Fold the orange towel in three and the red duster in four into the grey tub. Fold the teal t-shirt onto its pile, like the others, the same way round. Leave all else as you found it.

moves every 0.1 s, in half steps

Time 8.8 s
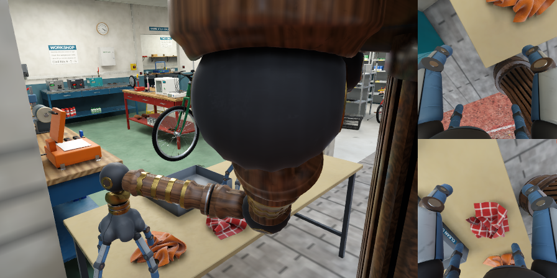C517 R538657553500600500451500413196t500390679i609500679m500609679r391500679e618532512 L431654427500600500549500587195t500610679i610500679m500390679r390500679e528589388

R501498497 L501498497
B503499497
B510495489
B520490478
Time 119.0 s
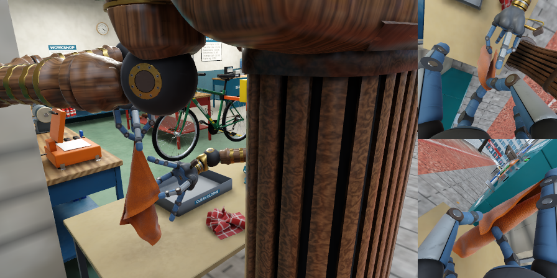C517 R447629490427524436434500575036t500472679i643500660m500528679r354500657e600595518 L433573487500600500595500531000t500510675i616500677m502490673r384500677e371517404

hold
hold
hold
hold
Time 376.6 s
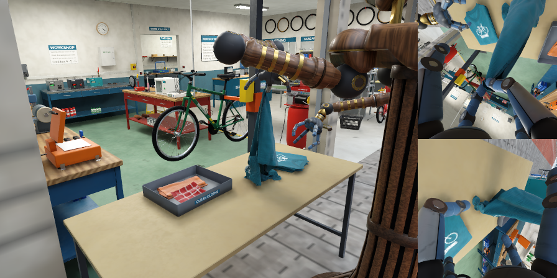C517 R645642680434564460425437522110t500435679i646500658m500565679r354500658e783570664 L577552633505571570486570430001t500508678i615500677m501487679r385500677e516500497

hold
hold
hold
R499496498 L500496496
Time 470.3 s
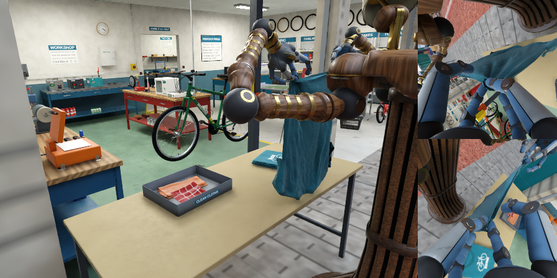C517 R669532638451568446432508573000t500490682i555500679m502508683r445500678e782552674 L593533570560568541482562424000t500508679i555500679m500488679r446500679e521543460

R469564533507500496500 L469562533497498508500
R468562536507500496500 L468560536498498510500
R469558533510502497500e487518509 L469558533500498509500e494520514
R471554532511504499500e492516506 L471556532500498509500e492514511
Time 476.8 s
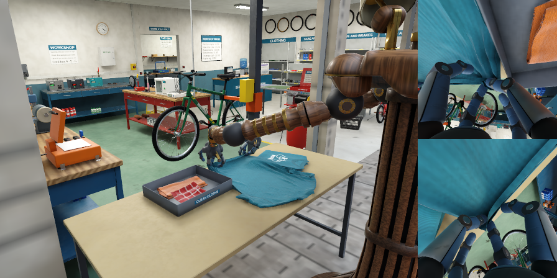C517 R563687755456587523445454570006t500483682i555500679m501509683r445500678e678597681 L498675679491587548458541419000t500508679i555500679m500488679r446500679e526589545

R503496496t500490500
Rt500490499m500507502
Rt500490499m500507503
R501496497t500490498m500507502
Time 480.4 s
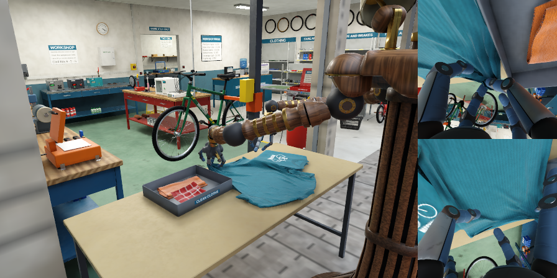C517 R577655690473596502407474527050t500465679i646500658m500535679r356500659e701582692 L498675679491587548458541419000t500508679i555500679m500488679r446500679e526589545

R506504394496468493500e476500496
R503506394497468495500e473502495
R502506394499470494500e466502494
R502508394499470494500e461504493
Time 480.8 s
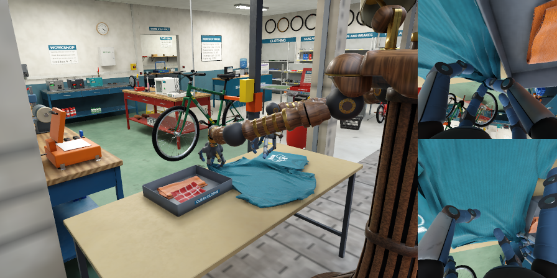C517 R578656667478597496403478505050t500465679i646500658m500535679r356500659e696582691 L498675679491587548458541419000t500508679i555500679m500488679r446500679e526589545

R498508396497470495500e454506489
R496510397496470493500e449506487
R494512398499470494500e444504485
R493512399499470494500e442508482
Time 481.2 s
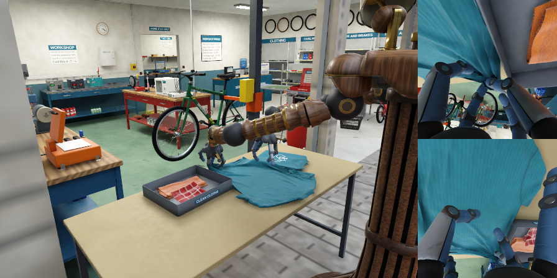C517 R576659644484598491403483482050t500465679i646500658m500535679r356500659e686582689 L498675679491587548458541419000t500508679i555500679m500488679r446500679e526589545

R490510402499472494500e436506478
R488514403502472495500e432502475
R486520404503474496500
R485524405505476497500
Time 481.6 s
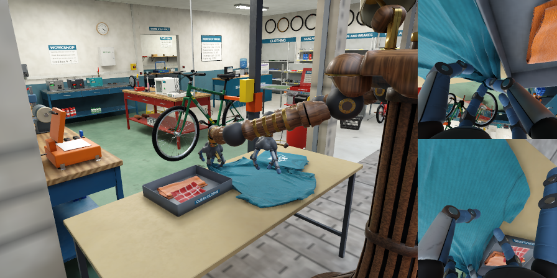C517 R573663623490599490408487462050t500465679i646500658m500535679r356500659e672583684 L498675679491587548458541419000t500508679i555500679m500488679r446500679e526589545

R481530407505476497500
R479536408505476497500e423514453
R477540409505478497500e423512448
R476540409506478499500e426512445
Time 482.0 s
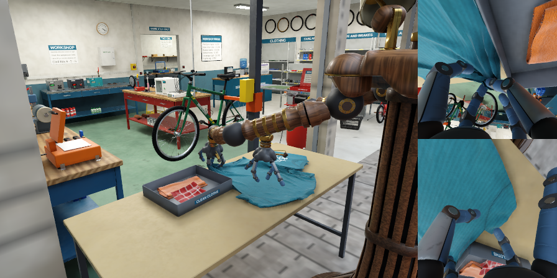C517 R568672602494600493416491446050t500465679i646500658m500535679r356500659e654586673 L498675679491587548458541419000t500508679i555500679m500488679r446500679e526589545

R477540418506478499500
R480536427505482497500
R483528444504486498500
R490520461503490501500
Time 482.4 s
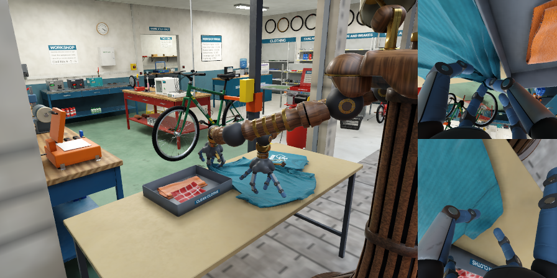C517 R563680588497600497424496435050t500465679i646500658m500535679r356500659e641589661 L498675679491587548458541419000t500508679i555500679m500488679r446500679e526589545

R496508482501494502500
R500500496
hold
hold
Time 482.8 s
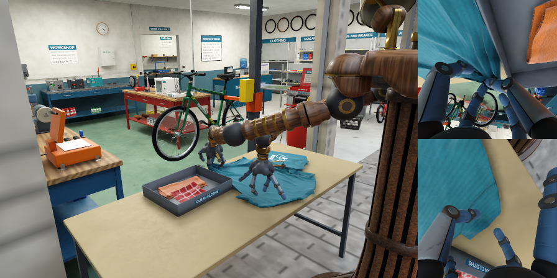C517 R563680587497600497425495434050t500465679i646500658m500535679r356500659e639590659 L498675679491587548458541419000t500508679i555500679m500488679r446500679e526589545

hold
hold
R503498501
R504500503
hold
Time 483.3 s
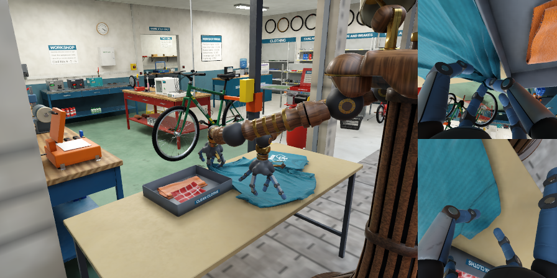C517 R562680587496600497425495434050t500465679i646500658m500535679r356500659e639590659 L498675679491587548458541419000t500508679i555500679m500488679r446500679e526589545

hold
hold
R496504493502500499500t500502500m500499500r498500498
R491512487505500496500t500507497i499500501m500490496r500500499
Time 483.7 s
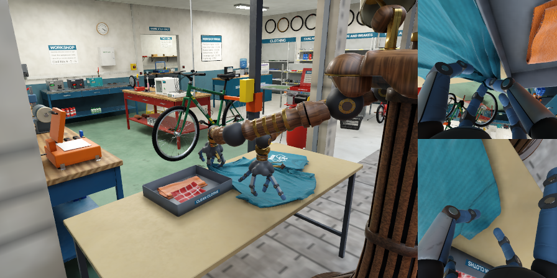C517 R562682586497600498425496434049t500466679i646500658m500534679r356500659e639590658 L498675679491587548458541419000t500508679i555500679m500488679r446500679e526589545

R487520482505500493500t500502500i500500499m500498500r498500498e466500463
R485528483507500492500t500504499i499500500m500494498r498500498e463502456
R489532487508500494500t500513494i497500502m500482491r499500499e471508459
R496532491506500495500t500501500i503500497m500498500r496500496e479512466
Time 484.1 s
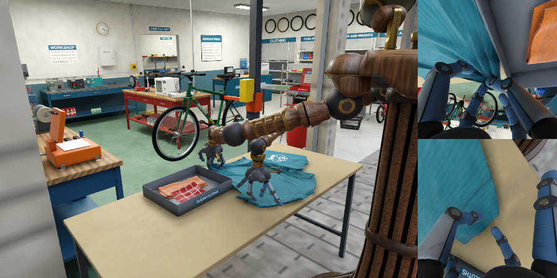C517 R559688583503600503425504434025t500476675i639500664m500521673r359500662e631591650 L498675679491587548458541419000t500508679i555500679m500488679r446500679e526589545

R498532496t500508496i503500497m500489495r499500499e488514475
R501530497502500499500t500492504i503500498m500511506r495500496
R502522499i503500498
R504516498t500493504i505500496
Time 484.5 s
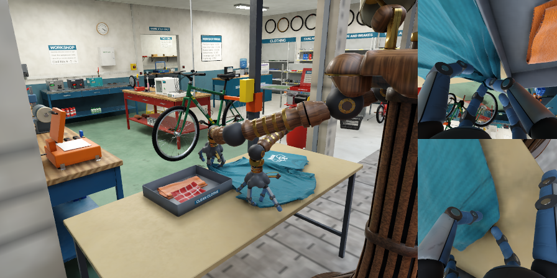C517 R558694583505600504425506434038t500470678i641500662m500528678r357500660e630593646 L498675679491587548458541419000t500508679i555500679m500488679r446500679e526589545

R503508501i505500495r496500496
hold
Ri503500497r497500497
Rr495500496
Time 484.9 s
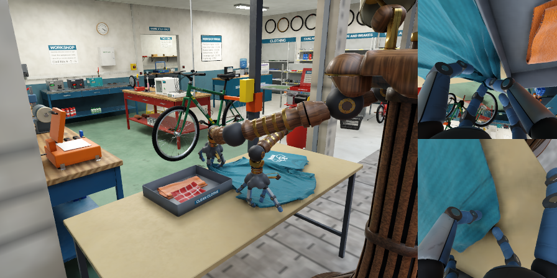C517 R558695583505600504425506434041t500469679i645500658m500530678r357500661e630594646 L498675679491587548458541419000t500508679i555500679m500488679r446500679e526589545

Rr497500497
R502498499502500499500r497500497
R502500499r499500499
hold
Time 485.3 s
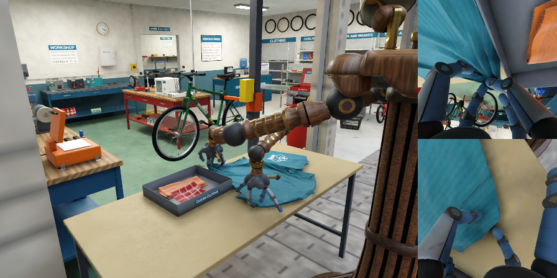C517 R558695583505600505425507434041t500469679i646500658m500530678r354500657e630594645 L498675679491587548458541419000t500508679i555500679m500488679r446500679e526589545

hold
hold
R504500500
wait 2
R502500499
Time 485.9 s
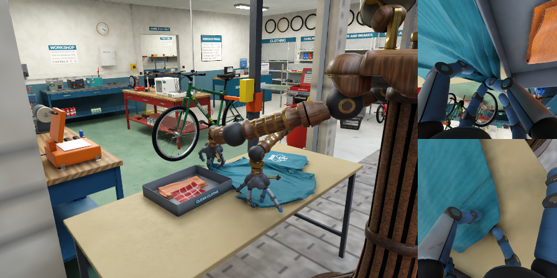C517 R558696583505600505425507434041t500469679i646500658m500530678r354500657e630594645 L498675679491587548458541419000t500508679i555500679m500488679r446500679e526589545

hold
hold
hold
R505498502t500505500m500496501
R506498504
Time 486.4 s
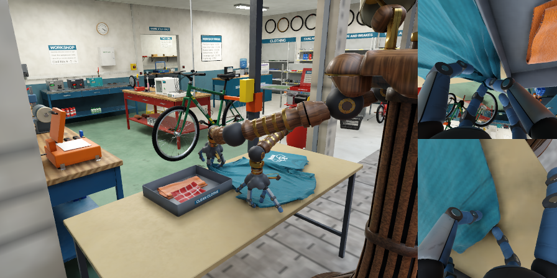C517 R559696583505600505425507434037t500472679i646500658m500528679r354500657e630594645 L498675679491587548458541419000t500508679i555500679m500488679r446500679e526589545

R506498504t500505500m500495500
R507498505t500505500m500494500
R509500505t500505500m500494500
R508502503t500505500m500494500
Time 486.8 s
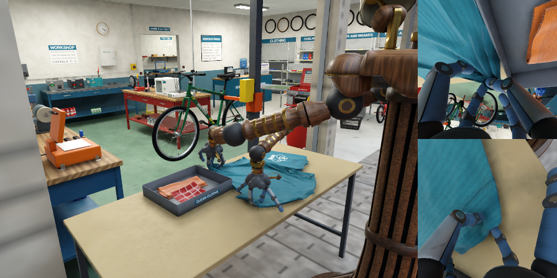C517 R560696584505600505425507434024t500478679i646500658m500522679r354500657e631594646 L498675679491587548458541419000t500508679i555500679m500488679r446500679e526589545

R508502503t500506500m500494500
R509502505t500506500m500495500
R510502506t500506500m500495500
R508502507t500506499m500495500
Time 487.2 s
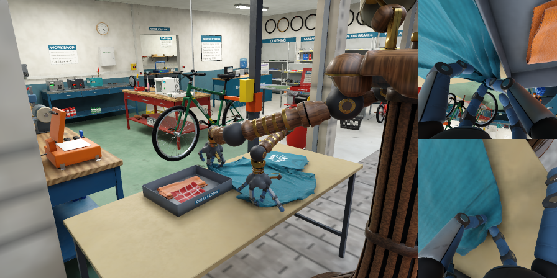C517 R561696585505600505425507434010t500485679i646500658m500515679r354500657e632595647 L498675679491587548458541419000t500508679i555500679m500488679r446500679e526589545

R507500505t500506499m500495500
R509502505t500506499m500495500
R509502505t500505500m500495500
R509502505t500505500m500495500
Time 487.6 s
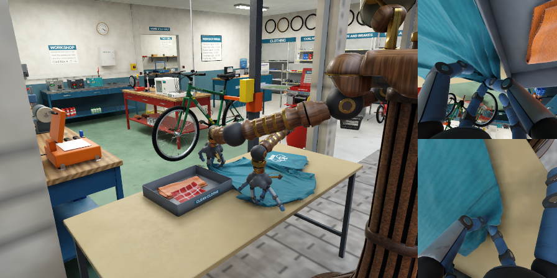C517 R562696586505600505425507434002t500490680i646500658m500511680r354500657e633595649 L498675679491587548458541419000t500508679i555500679m500488679r446500679e526589545

R509504505500500500500t500506500m500493501
R508504503t500508495i499500501m500489494r501500501
Rt500521487i494500505m500472481r506500505
Rt500533477i492500506m500457466r507500506
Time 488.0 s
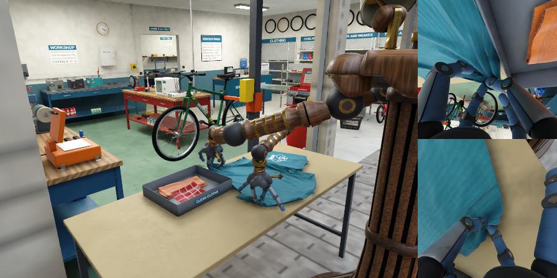C517 R562696586504600504425506434000t500490680i643500660m500510680r357500660e633595649 L498675679491587548458541419000t500508679i555500679m500488679r446500679e526589545

Rt500535475i492500506m500454462r508500506
Ri492500506r508500506 L502496499
Ri492500505r508500506
R505500502498500501500i492500505r508500505 L501496502499500503500
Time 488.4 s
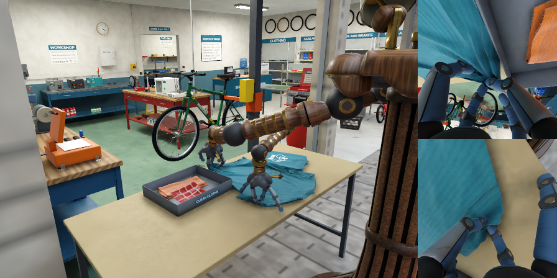C517 R562696586504600504425506434000t500490680i632500668m500510681r366500667e633595649 L498675679491587548458541419000t500508679i555500679m500488679r446500679e526589545

R505490502497500504500i492500505r508500505 L498496505499498503500
R504476500493500508500i492500505r508500505 L495496512497494504500
R504464498490500512500i493500504r508500505 L490494516498492505500
R504460500488500512500i492500504r509500505 L491492518499492507500
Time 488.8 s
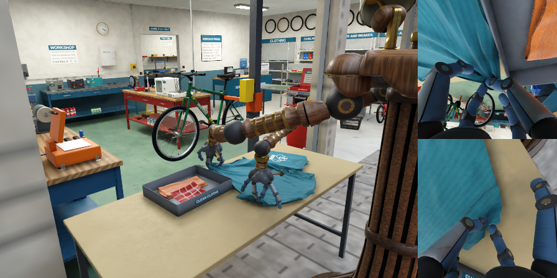C517 R562690586498600498425497434000t500491680i623500673m500510681r376500673e638594654 L495675682486587547460539417000t500508679i555500679m500488679r446500679e527588549

R504460498488500512500i493500504r508500504 L490490516499490507500
R503464496488500512500i494500503r506500503e528496531 L489490514498490505500
R502466495488500512500i495500503r505500502e528496529 L490492512497490504500
R499466494488500512500r503500501 L489492510499488503500
